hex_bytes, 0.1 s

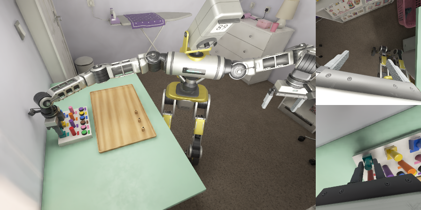R -492 707 570, 0 100 0, -27 0 96, 29. L 542 484 542, 0 100 0, -99 0 15, 110. Base. Camera 781, 2 67 74, 100 -3 0

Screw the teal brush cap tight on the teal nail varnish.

800800800800800800BD9800800800800800800000800800800
